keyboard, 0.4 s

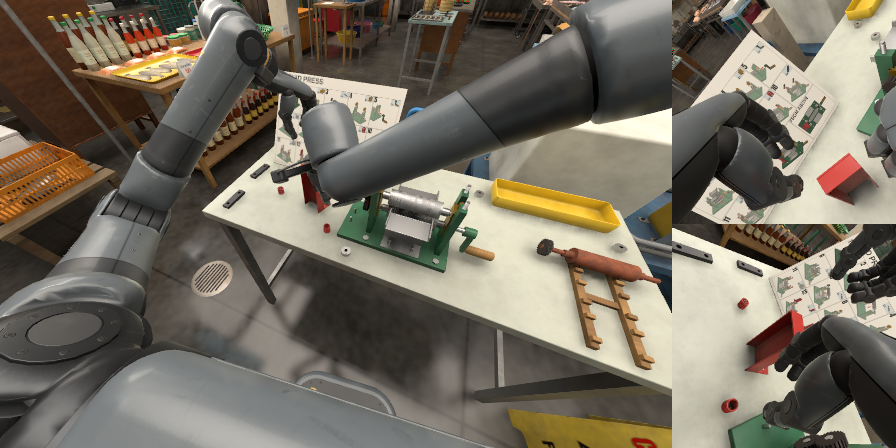R -31 357 397, 13 99 4, -31 0 95, 35, tips 17 21 124, 26 72 125, 6 72 125, -13 40 67. L -83 271 521, 0 100 0, -76 0 -65, 30, tips 17 -24 123, 26 -70 125, 6 -70 125, -15 -69 121. Base. Head 14 50. Camera 1311, 0 77 64, 100 0 0

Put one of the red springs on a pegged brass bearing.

R> f48
